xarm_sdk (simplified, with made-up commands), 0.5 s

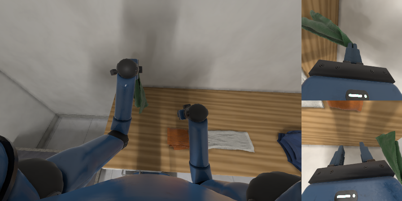R 464 -171 1131, 48 1 -88, -20 98 -10, 48. L 640 114 1298, 75 0 -66, 66 0 75, 3. Base. Head 3 54. Camera 103 3 1757, 58 3 -81, 5 -100 0
right.set_servo_cartesian([464.5, -170.8, 1131.4, -173.5, 27.9, -165.5])
right.set_gripper_position(432)
left.set_servo_cartesian([639.6, 114.0, 1297.6, 131.4, 0.0, 90.3])
left.set_gripper_position(23)
base.move(0.0, 0.0, 0.0)
head.move(2.9, 54.4)

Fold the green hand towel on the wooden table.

right.set_servo_cartesian([467.2, -78.3, 1078.8, -182.8, 39.6, -179.5])
right.set_gripper_position(504)
left.set_servo_cartesian([639.3, 114.3, 1297.9, 131.3, -0.1, 90.3])
left.set_gripper_position(11)
head.move(2.8, 54.4)
